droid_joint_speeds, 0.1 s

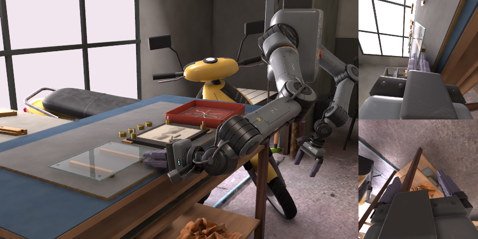R joints -56 26 -61 108 59 -26 141, -67 -122 581, 30 0 -95, -73 65 -23, 94. L joints -40 55 63 52 -67 49 -74, 277 780 894, 97 -16 -16, -15 3 -99, 10. Torso joints 327. Base. Camera -167 1670 1260, 36 -90 -25, -93 -37 0

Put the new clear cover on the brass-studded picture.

[-0.01, 0.01, 0.00, 0.02, 0.01, 0.00, -0.01, 0.00, -0.03, -0.02, 0.02, 0.05, 0.02, -0.01, 0.04, 0.89, -0.005, 0.000, 0.000, 0.00]
